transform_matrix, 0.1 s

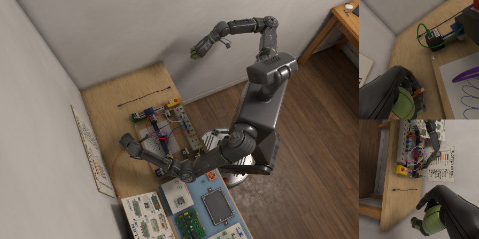R 440 -252 224, 67 0 -74, 0 100 0, 10, tips 15 29 124, 15 64 125, 6 44 74, -10 41 66, -21 39 59. L 591 323 8, -2 -3 -100, -88 47 0, 1, tips 18 -34 106, 19 -57 108, 6 -44 65, -10 -41 58, -22 -40 52. Base. Camera 209 638 1424, 11 -37 -92, -93 -37 3
right matrix: -0.738 0.004 0.674 0.440 0.002 1.000 -0.004 -0.252 -0.674 -0.002 -0.738 0.224; gripper: 0.010; thumb: 0.015 0.029 0.124; index: 0.015 0.064 0.125; middle: 0.006 0.044 0.074; ring: -0.010 0.041 0.066; little: -0.021 0.039 0.059
left matrix: -0.466 -0.885 -0.017 0.591 -0.884 0.466 -0.032 0.323 0.037 0.000 -0.999 0.008; gripper: 0.001; thumb: 0.018 -0.034 0.106; index: 0.019 -0.057 0.108; middle: 0.006 -0.044 0.065; ring: -0.010 -0.041 0.058; little: -0.022 -0.040 0.052
base: 0.000 0.000 0.000

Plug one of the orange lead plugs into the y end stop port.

right matrix: -0.738 0.004 0.674 0.440 0.001 1.000 -0.004 -0.252 -0.674 -0.003 -0.738 0.224; thumb: 0.016 0.029 0.124; index: 0.014 0.064 0.126
left matrix: -0.466 -0.885 -0.017 0.591 -0.884 0.466 -0.033 0.323 0.037 0.000 -0.999 0.017; gripper: 0.000; thumb: 0.018 -0.037 0.104; index: 0.019 -0.054 0.106; ring: -0.011 -0.041 0.058; little: -0.021 -0.040 0.052
